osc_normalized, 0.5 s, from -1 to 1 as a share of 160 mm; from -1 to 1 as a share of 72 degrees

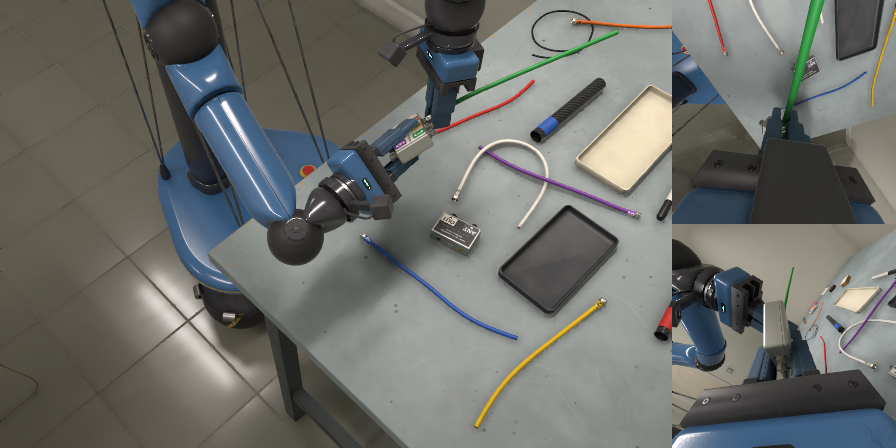R 569 -161 223, 16 98 13, 70 -3 -71, 24. L 574 -105 221, 6 -11 -99, 80 -59 12, 10. Base. Camera 876 -720 932, -35 44 -83, 79 61 -1

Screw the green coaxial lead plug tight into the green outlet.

[0.000, 0.000, 0.000, 0.000, 0.000, 0.000, 0.98, -0.005, -0.004, 0.001, 0.002, 0.004, 0.003, 0.99, 0.000, 0.000, 0.000]
